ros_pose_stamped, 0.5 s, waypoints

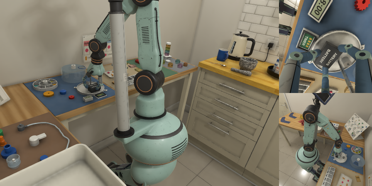R 280 102 38, 11 1 -99, 99 3 11, 54, tips 0 -21 145, 37 21 146, -36 20 146. Base. Camera -639 678 582, 62 -63 -47, -68 -73 10
pose: {position: {x: 0.2804, y: 0.1020, z: 0.0382}, orientation: {x: 0.694, y: 0.718, z: 0.042, w: 0.036}}
gripper: {position: 0.0542}
thumb: {thumb_x: 0.0000, thumb_y: -0.0206, thumb_z: 0.1446}
index: {index_x: 0.0374, index_y: 0.0214, index_z: 0.1459}
middle: {middle_x: -0.0362, middle_y: 0.0204, middle_z: 0.1458}
base: {forward: 0.0000, left: 0.0000, turn_left: 0.000}

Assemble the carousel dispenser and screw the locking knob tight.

pose: {position: {x: 0.2817, y: 0.1025, z: 0.0293}, orientation: {x: 0.695, y: 0.719, z: 0.015, w: 0.009}}
gripper: {position: 0.0392}
thumb: {thumb_x: 0.0000, thumb_y: 0.0026, thumb_z: 0.1325}
index: {index_x: -0.0056, index_y: 0.0025, index_z: 0.1249}
middle: {middle_x: 0.0058, middle_y: 0.0015, middle_z: 0.1249}
